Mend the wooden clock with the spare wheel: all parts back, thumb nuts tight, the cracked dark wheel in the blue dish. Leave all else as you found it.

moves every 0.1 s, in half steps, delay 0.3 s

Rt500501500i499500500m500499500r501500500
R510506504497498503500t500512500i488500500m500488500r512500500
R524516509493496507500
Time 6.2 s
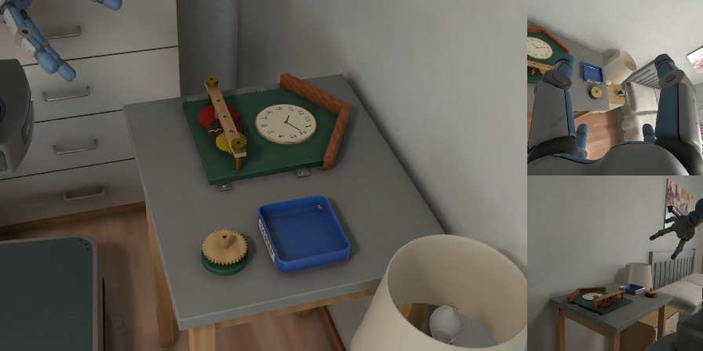C542 R441647486585543470467500406161t500407658i593500658m500593658r407500658e348651549

R543528512487492515500t500511499i489500499m500489499r511500499
R557538517483488519500t500511499i490500499m500490499r510500499
R566546522480486522500t500512500i489500500m500489500r511500500
R572548525480484522500t500512500i488500500m500488500r512500500
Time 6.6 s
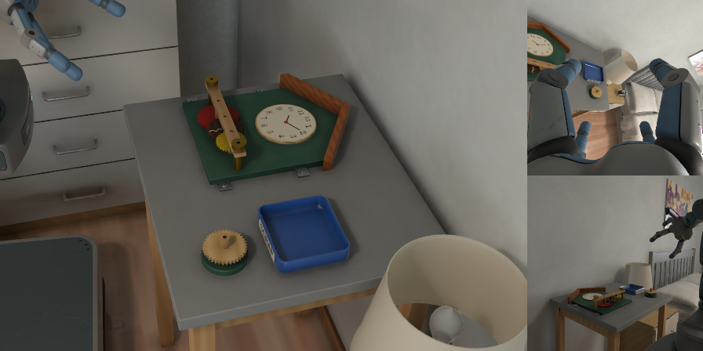C542 R444649488584545470469496405146t500418658i583500658m500583658r417500658e350652550

R573548526478484524500t500513500i488500500m500488500r512500500
R573550523478482524500t500512500i488500500m500488500r512500500
R569546525481482521500t500512500i488500500m500488500r512500500
R562542521483484519500t500512500i488500500m500488500r512500500
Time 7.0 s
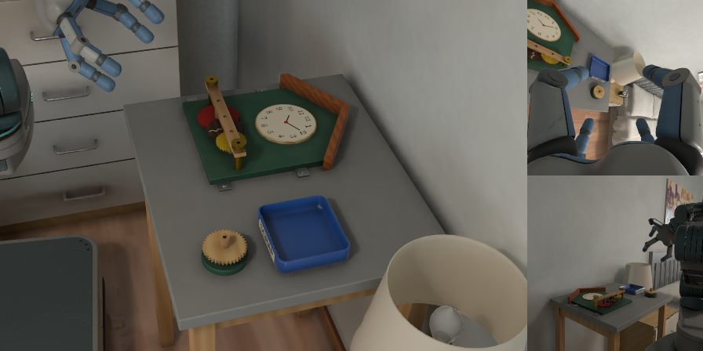C542 R458659492579554472481477404119t500432657i570500658m500570658r430500658e364650555

R549534518487488515500t500512500i488500500m500488500r512500500
R536526514489490512500t500512500i488500500m500488500r512500500
R520514505493494507500t500512500i488500500m500488500r512500500
Rt500512500i488500500m500488500r512500500
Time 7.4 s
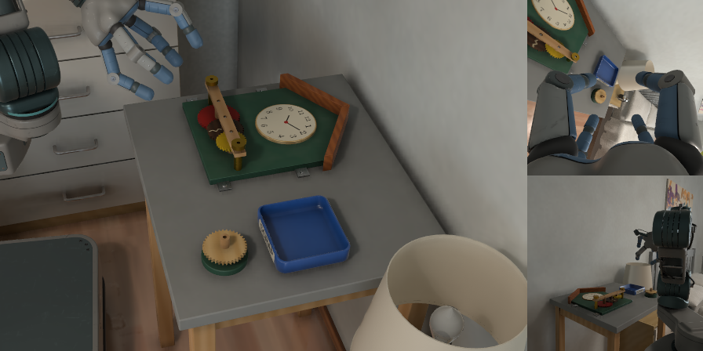C542 R472669497574562473498463407090t500448657i556500658m500556658r444500658e376641564

Rt500505500i488500500m500488500r512500500
R500498500t500505500i493500500m500493500r507500500
Rt500503500i494500500m500494500r506500500
Rt500504499i494500498m500494498r506500498
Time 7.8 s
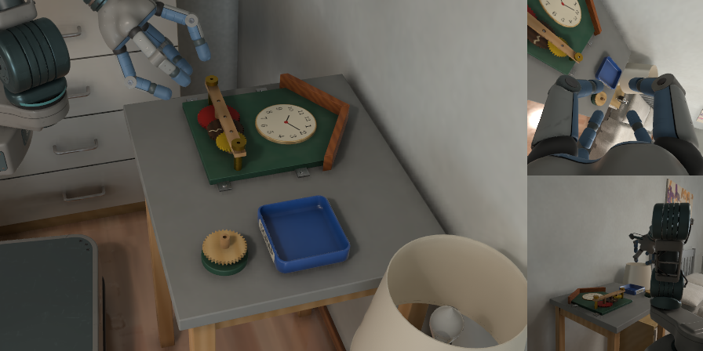C542 R476672498572565474503459409064t500461657i544500658m500544658r456500658e378636564

Rt500501500i498500500m500498500r502500500 B502500502
Rt500507498i489500497m500489497r511500497 B511500511
Rt500500501i500500501m500500501r500500501 B524501524
Rt500505499i492500498m500492498r508500498 B531501533
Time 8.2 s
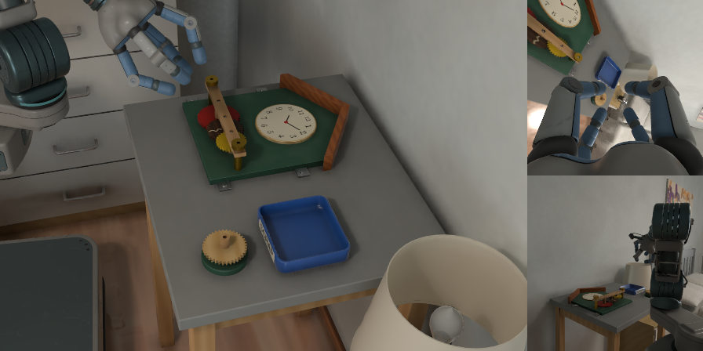C542 R476672498572564474503459409049t500467657i534500657m500534657r466500657e378636564

Rt500497501i504500501m500504501r496500501 B527501528
B514500514
hold
hold
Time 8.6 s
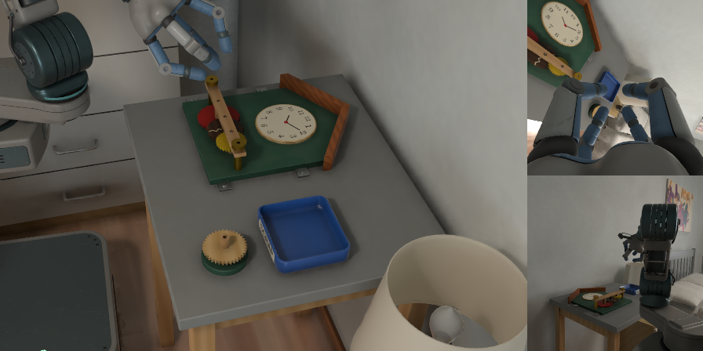C542 R489672510574564479510459409040t500470657i529500656m500529656r471500656e385636567

Rt500499500
hold
hold
R501508499502500507500
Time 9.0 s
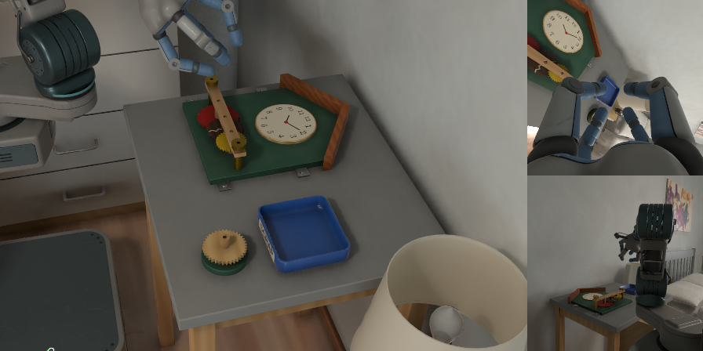C542 R491671512574564480511459409047t500467657i533500657m500533657r467500657e388636569

R504518498505500515500
R508528500507500522500
R510532498507500528500
R510538498509500532500
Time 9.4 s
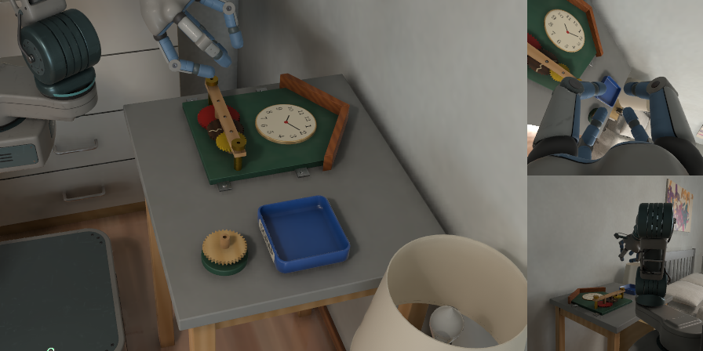C542 R491673512572567481512460409048t500466657i533500657m500533657r467500657e388636568

R511540497509500535500
R511540497509500535500
R510540498510500534500
R510542498510500534500
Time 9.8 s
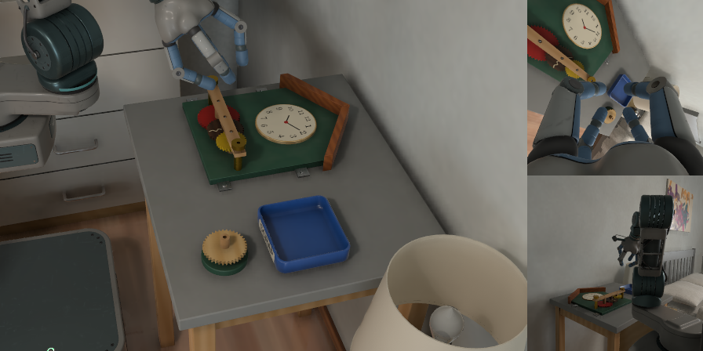C542 R492681512556582485520469407048t500466657i533500657m500533657r467500657e395628562

R511542497509500535500
R511542497509502535500
R511542497509502535500
R510538498509500532500
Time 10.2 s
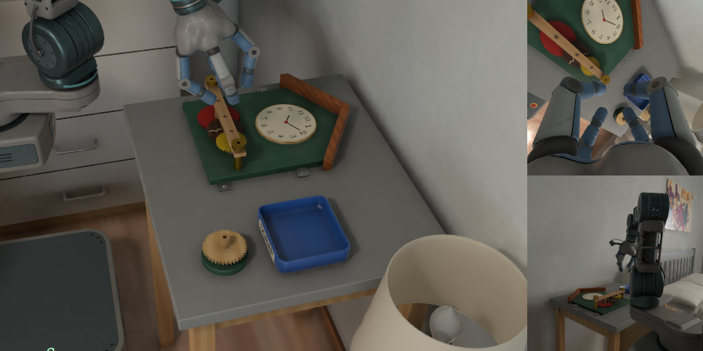C542 R494688511536593491526480405048t500466657i533500657m500533657r467500657e407623552

R510534498508500527500
R507526498507500520500
R504518498503500514500
hold
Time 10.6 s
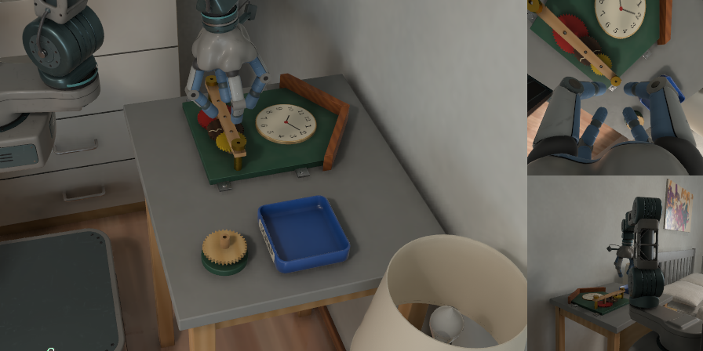C542 R496698511509600498529495404048t500466657i533500657m500533657r467500657e423623544

R500502500
R500500500500500500500
hold
hold
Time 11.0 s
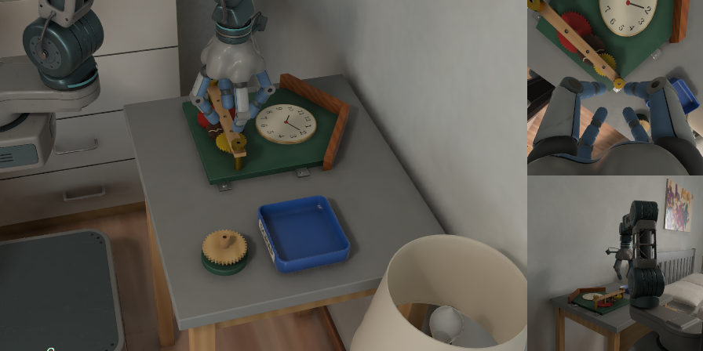C542 R496701511500600500529500404048t500466657i533500657m500533657r467500657e431624540

R506514500t500503499i497500499m500497499r503500499
R510534501t500510497i486500495m500486495r514500495
R513548501t500504499i494500499m500494499r506500499
R511552499t500510496i484500494m500484494r516500494
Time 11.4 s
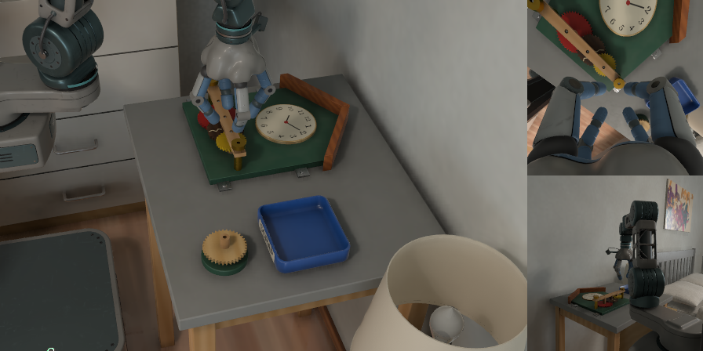C542 R496702511500600500529500404048t500466657i533500657m500533657r467500657e431624540

R506544500t500500501i500500501m500500501r500500501
R503534500t500496502i507500503m500507503r493500503
R501518501
hold
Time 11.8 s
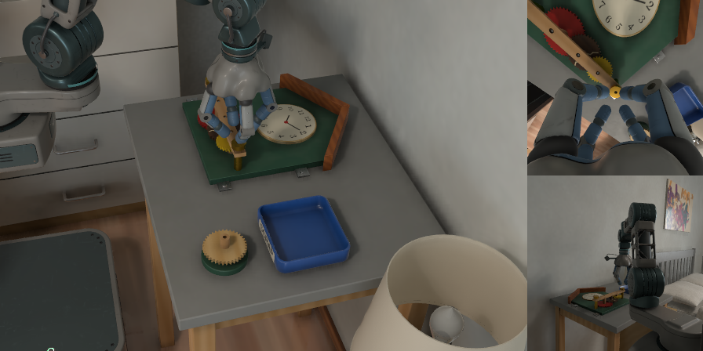C542 R499712511500600500529500404026t500476654i521500653m500521653r479500653e435626539

hold
hold
R500500500500502500500
R499502499
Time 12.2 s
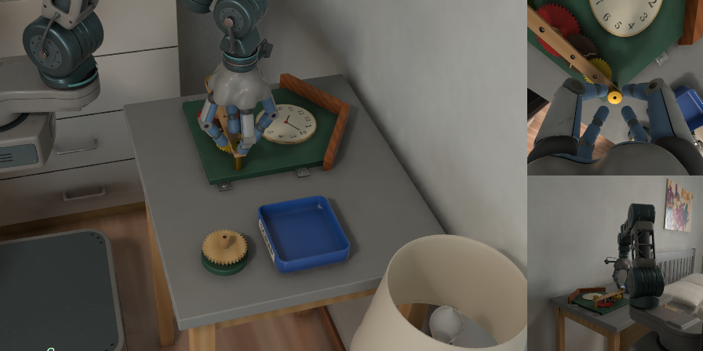C542 R499715511500600500529500404040t500470657i529500657m500529657r471500657e437626538

R499504499
R499504499
R500506500t500501500i497500499m500497499r503500499
R500506500t500505498i491500497m500491497r509500497
R500506500t500502499i497500499m500497499r504500499
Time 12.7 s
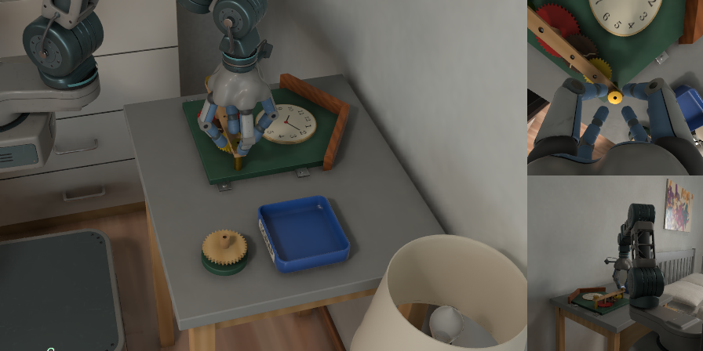C542 R499715511500600500528500404041t500470657i530500657m500530657r470500657e437626538

R500506500t500506498i492500497m500492497r508500497
R500508500t500498502i504500502m500504502r496500502
R500508500r495500502
R500506500
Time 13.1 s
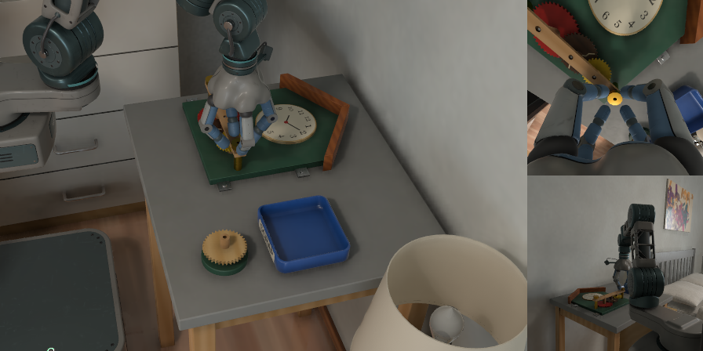C542 R499717511500600500528500404033t500473656i525500655m500525655r475500656e437626538

R500506500i503500501m500503501
R500508500t500499500
R500500500
hold
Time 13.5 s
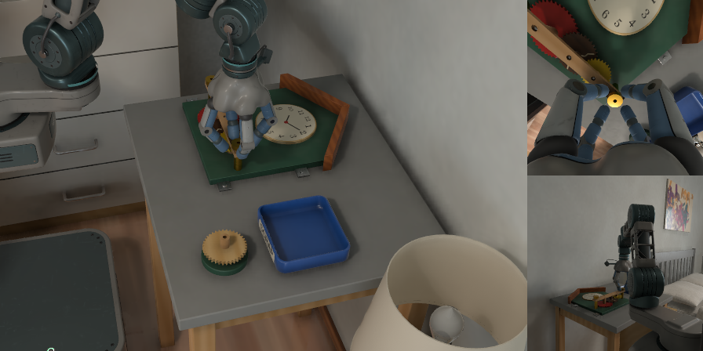C542 R499718511500600500528500404037t500472657i527500657m500528657r472500657e437627538

Rt500498500
Rt500499500
hold
hold
R500498500t500504500i495500500m500495500r504500500
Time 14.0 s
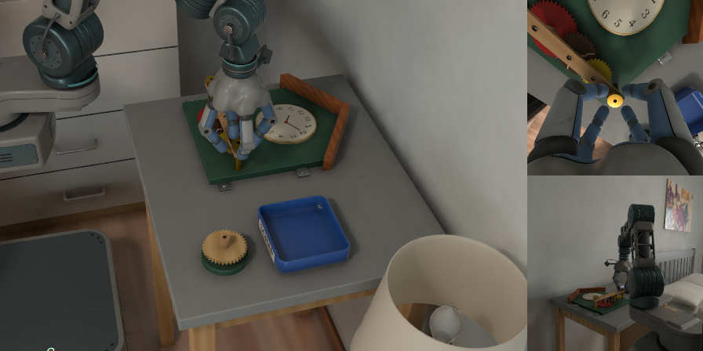C542 R499718511500600500528500404038t500472657i529500657m500529657r471500657e437627538

hold
R500498497t500504500i495500500m500495500r505500500
Rt500504500i495500500m500495500r505500500
Rt500504500i495500500m500495500r504500500
Rt500499500i499500500m500495500r505500500
R500500500t500499500m500495500r505500500
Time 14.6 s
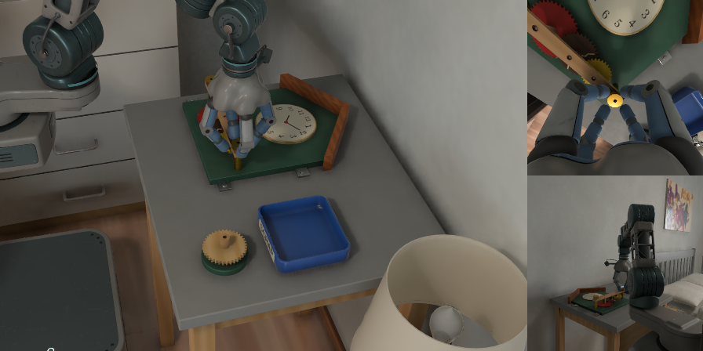C542 R499718511500600500528500404031t500475657i524500657m500524657r475500657e437626538

Rm500495500r505500500
Rt500504499i493500498m500495498r504500498
Rt500509496i485500493m500488493r512500493
Rt500512495i481500491m500483490r516500491
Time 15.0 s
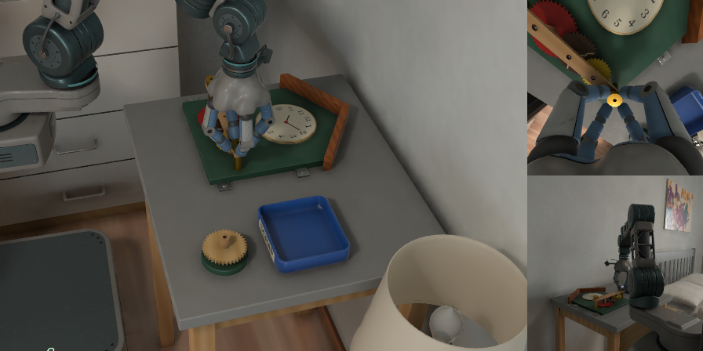C542 R499718511500600500528500404025t500475657i523500658m500519658r480500658e437626538

R500500500500472500500
R501498501500426500500m500485492
R501498501500392500500t500511495i481500490m500484491r516500491
R501498501500380500500t500512494i479500489m500482490r518500490
R503498503500378500500t500514493i477500487m500479488r520500488
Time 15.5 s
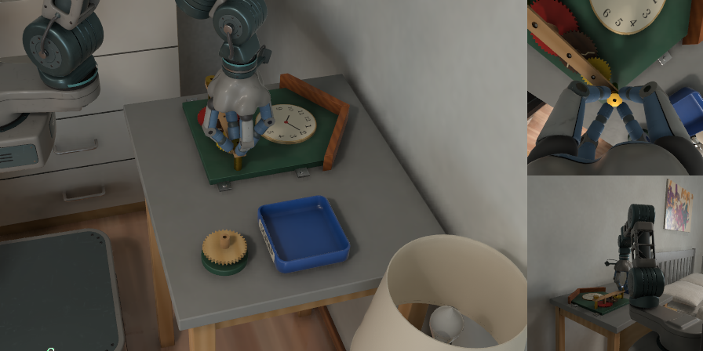C542 R499718510500600500535500406021t500477657i522500657m500517657r482500657e437626538

R503498503500378500500i475500486m500478487r521500488
R501498501500378500500t500514493
R500498503500378500500
R500498503500380500500
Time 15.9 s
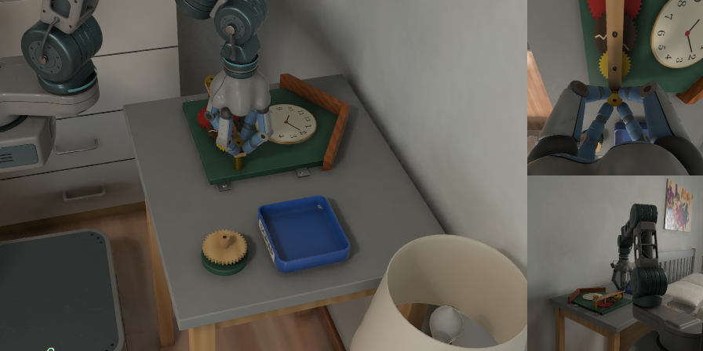C542 R499718511500600500588500453021t500477656i521500657m500517657r482500656e437626535

R500498503500380500500
R500498503500378500500
R499498501500378500500
R499498501500380500500
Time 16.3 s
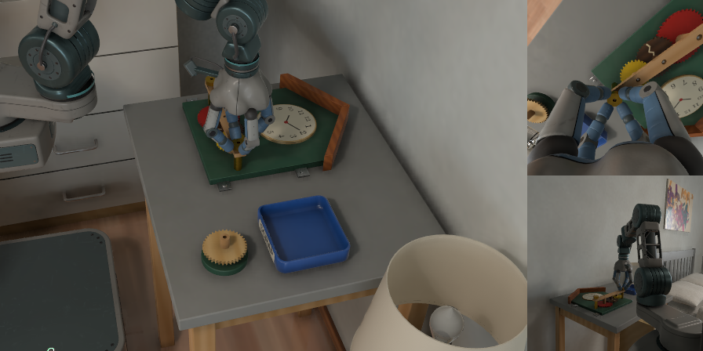C542 R500718511500600500587500548021t500477656i521500657m500517657r482500656e436626531

R499498501499380499500
R499498501499378499500
R497498500500378500500
R497498500500404500500t500507497i487500494m500489495r510500495
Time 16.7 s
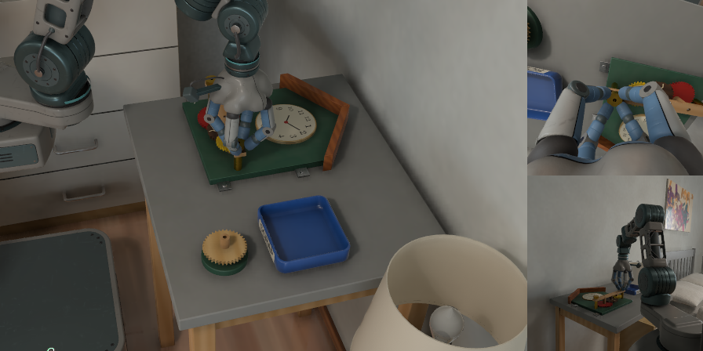C542 R500718512500600500528500596021t500477656i521500657m500517657r482500656e435626528

R500498500501448499500t500499500i501500500m500499500r501500500
R500498500501482499500t500498500i502500500m500502500r498500500
R501498499500500500500t500497500i503500500m500503500r497500500
R501500499500532500500m500502499
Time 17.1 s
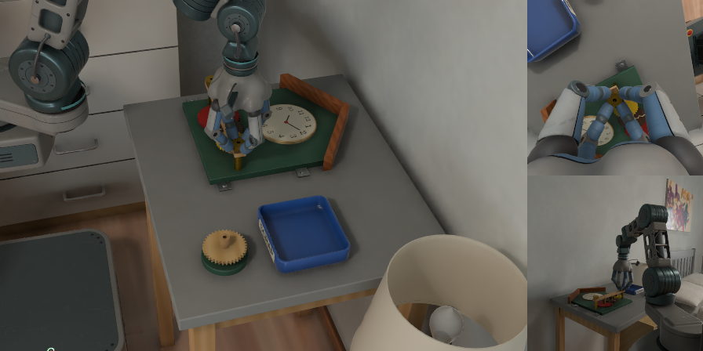C542 R499718512500600500440500580021t500477656i521500657m500517657r482500656e433626525

R500500500500578500500t500499500
R500500500500610500500t500502500
R500500500500620500500t500501500i501500500m500504500r496500500
R499500499500622500500m500505501
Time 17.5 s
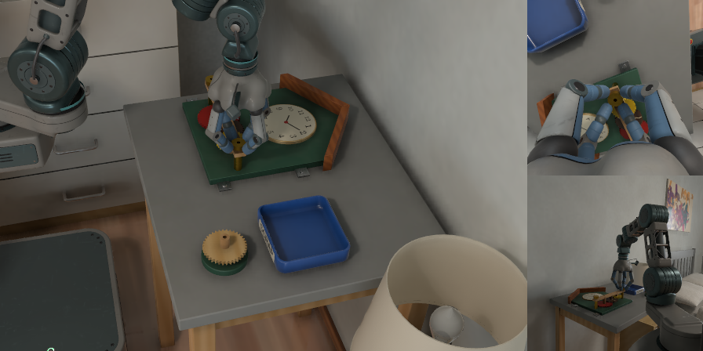C542 R499718512500600500440500580028t500474657i525500658m500521657r479500657e433625525

R499500499500622500500
R500500500500622500500t500499501r498500501
R500502500501622501500m500502500r498500501
R500500500501622501500
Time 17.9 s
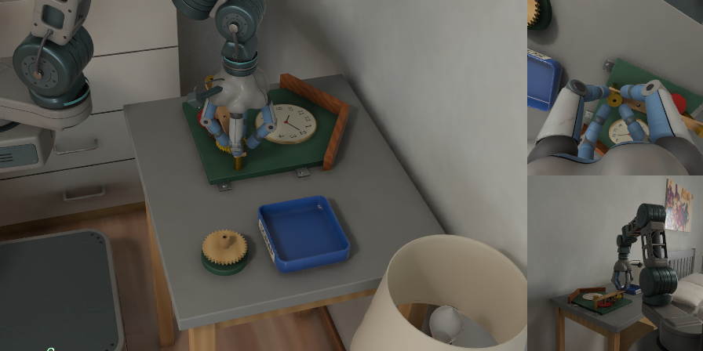C542 R499718512500600500520500598030t500475657i526500658m500523657r476500657e434625528

R499500499500620500500
R500500500500620500500
R500500500500622500500
R501500499500622500500
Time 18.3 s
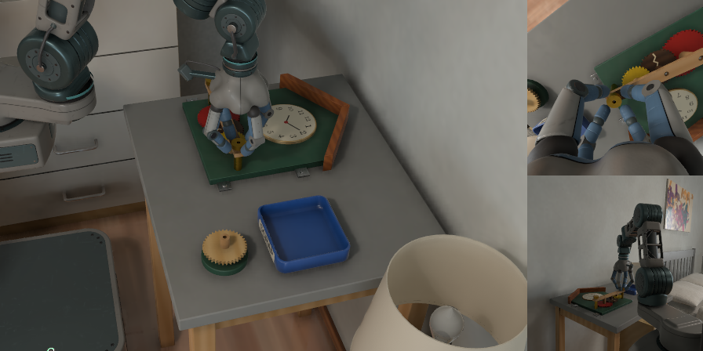C542 R499718512500600500589500546033t500474658i526500658m500526657r474500657e435625532

R499500499500620500500
R499500499500620500500
R500500500500622500500
R500500500500622500500
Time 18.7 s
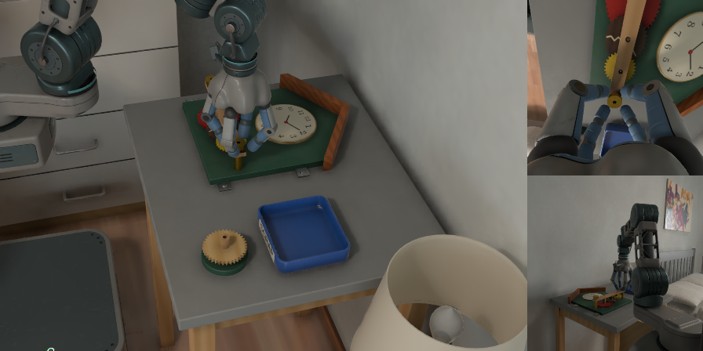C542 R499718512500600500592500460034t500474658i526500658m500526657r474500658e436626535

R500500500500622500500
R500498497500622500500
R500500497500620500500
R500500500500620500500
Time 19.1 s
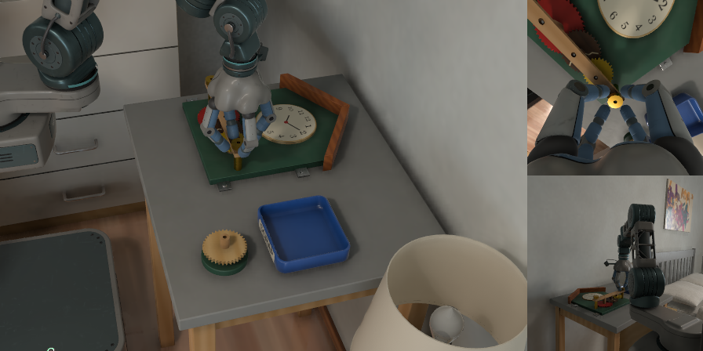C542 R499718511500600500527500404034t500474658i526500658m500526657r474500658e437626538

R500500500500622500500
R500500500500622500500
R499500499500620500500
R500500500500598500500t500505500i495500500m500496500r505500500
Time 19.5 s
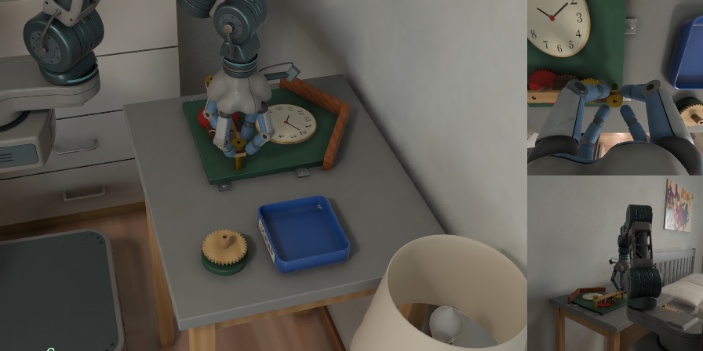C542 R499718511500600500442500418034t500474658i526500658m500526657r474500658e438627540

R500500500500560500500
R500500500500526500500t500505500i495500500m500496500r505500500
Rt500503500i495500500m500496500r501500500
Rt500500499i495500500m500496501
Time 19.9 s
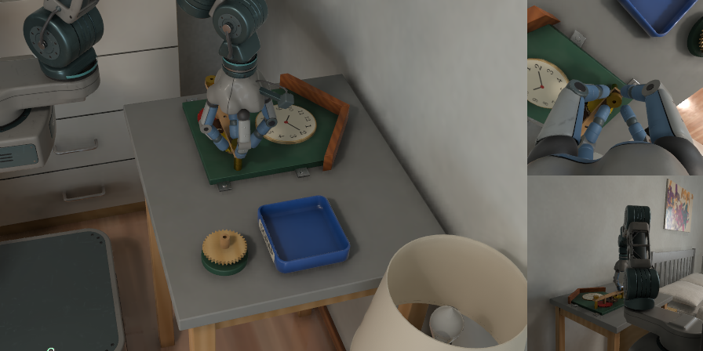C542 R499718511500600501401500488032t500475658i525500658m500526657r475500658e439628542

Rt500500499i499500499m500496500
R500500500t500504499i495500498m500497499r506500498
R500500500499492501500t500511496i487500493m500488494r515500493
R501500499499452499500t500516493i478500489m500481489r522500489
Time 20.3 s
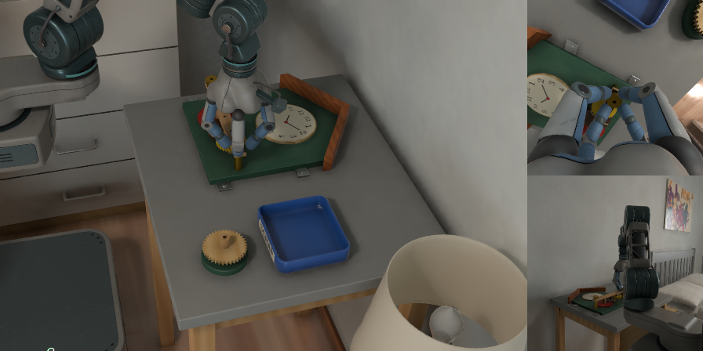C542 R499718511500600501400500500024t500478658i520500658m500521658r477500658e439628542

R501500499500406500500t500511495i484500492m500486492r516500492
R500498500500382500500
R501498501500378500500t500511495i484500492m500485492r517500492
R501498501500378500500t500512494i482500491m500483491r519500491
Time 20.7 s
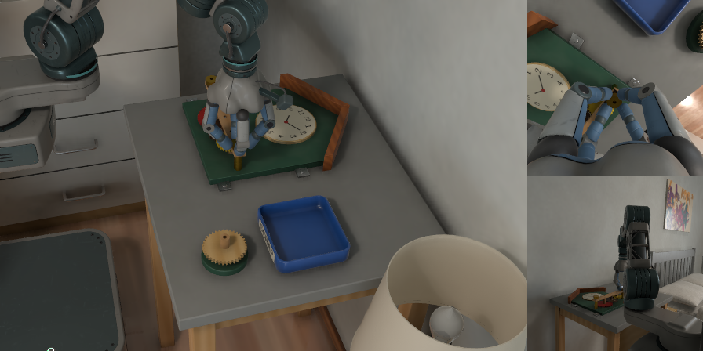C542 R499718511500600500403500476021t500480657i519500657m500520657r479500657e439628542

R501498501500378500500t500513494i481500490m500482491r519500490
R501498501500378500500
R501498501500378500500t500512494
R501498501500378500500
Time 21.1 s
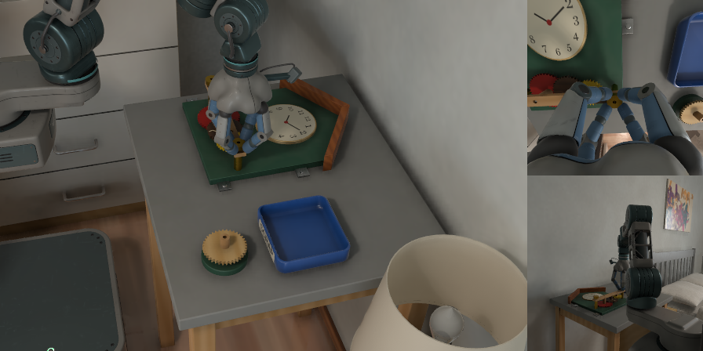C542 R499718511500600500457500410021t500480657i519500657m500520657r479500657e438627540

R500498500500378500500
R500498500500380500500
R499498501500380500500
R499498501500378500500
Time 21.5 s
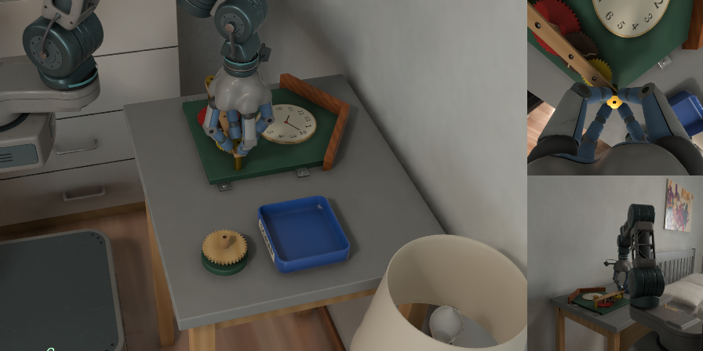C542 R499718511500600500533500406021t500480657i519500657m500520657r479500657e437626538

R499498501500378500500
R499498501500378500500
R500498500500378500500
R500498500499378501500
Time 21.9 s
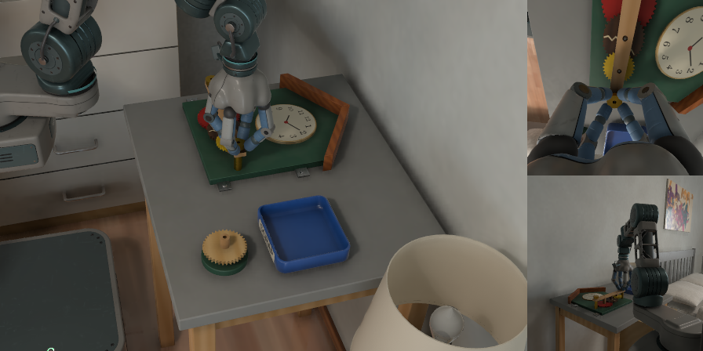C542 R499718512500600500597499477021t500480657i519500657m500520657r479500657e436626535

R499498501499378501500
R499498499500378500500
R499498499501378501500
R499498499500380500500
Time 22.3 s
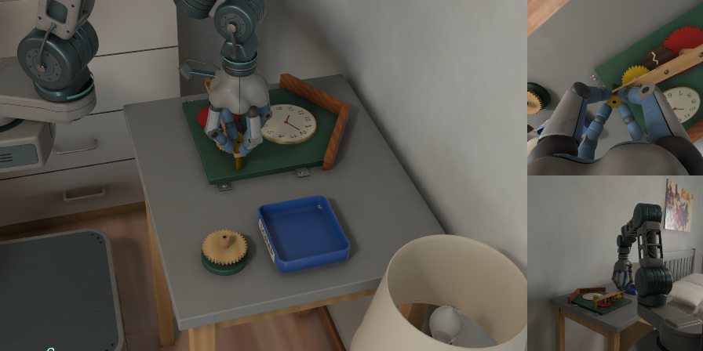C542 R499718512500600500579500561021t500480657i519500657m500520657r479500657e435625532

R499498499500380500500
R499498499500378500500
R500498500500386500500t500509496i486500493m500487493r514500493
R500498500500424500500t500503499i495500498m500495498r505500498
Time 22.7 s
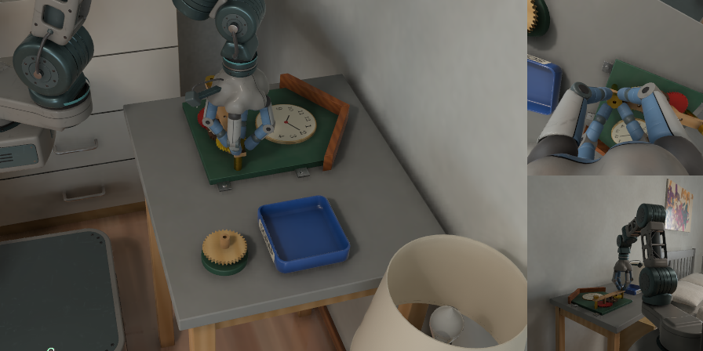C542 R499718511500600500502500600021t500480657i519500657m500520657r479500657e434625528

R500498500500466500500t500499500i501500500m500501500r499500500
R500498500500494500500t500497500i503500500m500503500r497500500
R500500500500514500500t500495500i505500500m500505500r495500500
R500500500500556500500
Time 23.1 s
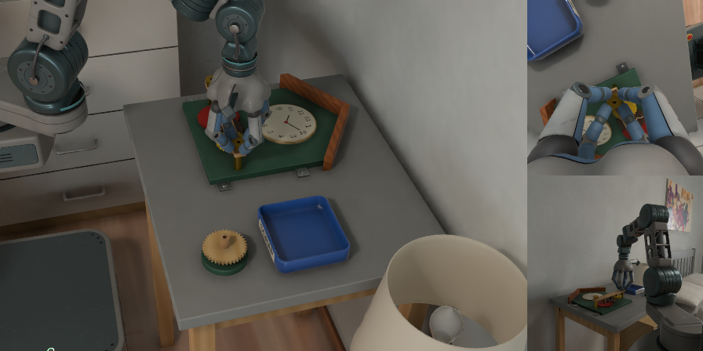C542 R499718511500600500440500580022t500479658i519500658m500520657r478500657e433625524

R500500500500596500500i504500500r498500500
R500500500500616500500
R500500500500620500500i502500500m500501500
R500500500500622500500
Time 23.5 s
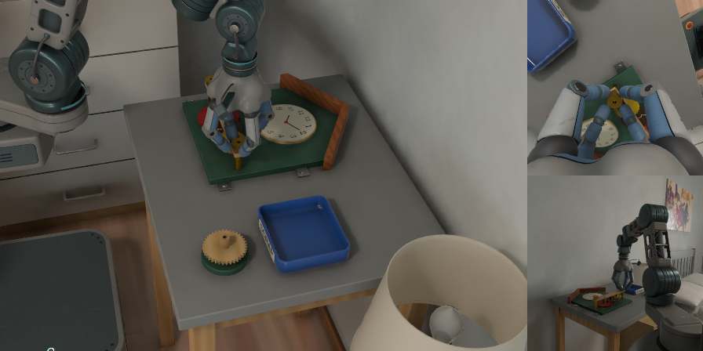C542 R499718511500600500453500588031t500475658i524500658m500524657r474500658e433625525

R500500500500622500500
R500500500500622500500
R500500500500620500500
R500500500500620500500
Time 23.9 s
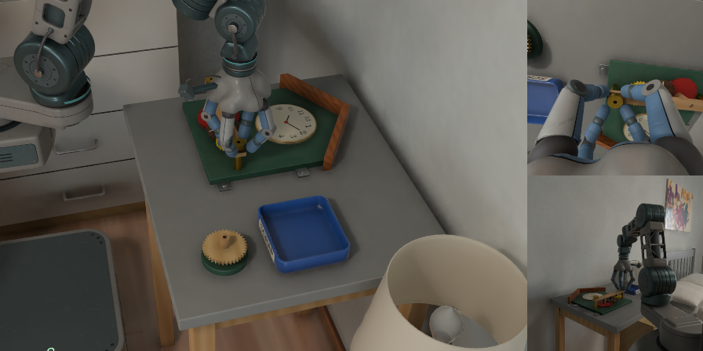C542 R499718511500600500547500588033t500474658i526500658m500526657r474500658e434625528

R500500500500622500500
R500500500500622500500
R500500500500620500500
R500500500500620500500
